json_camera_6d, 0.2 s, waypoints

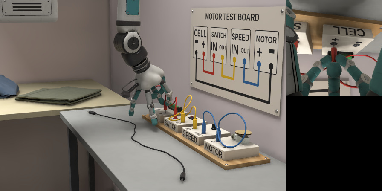R 68 25 1452, 47 76 45, 28 -61 74, 76, tips 0 -107 138, 111 -36 129, 6 8 143, 12 -17 93, -14 -1 145. Base. Camera 383, -1 -98 -20
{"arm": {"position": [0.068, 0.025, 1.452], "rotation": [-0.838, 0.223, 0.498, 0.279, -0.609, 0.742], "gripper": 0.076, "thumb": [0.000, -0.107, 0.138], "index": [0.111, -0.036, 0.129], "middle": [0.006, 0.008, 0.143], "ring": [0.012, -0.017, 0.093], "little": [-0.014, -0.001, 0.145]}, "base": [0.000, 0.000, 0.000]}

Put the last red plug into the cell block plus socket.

{"arm": {"position": [0.068, 0.033, 1.453], "rotation": [-0.838, 0.222, 0.498, 0.280, -0.609, 0.743], "gripper": 0.061, "thumb": [0.000, -0.107, 0.138], "index": [0.112, -0.036, 0.129], "middle": [-0.001, 0.003, 0.138], "ring": [0.012, -0.017, 0.092], "little": [-0.005, 0.002, 0.140]}, "base": [0.000, -0.001, 0.000]}
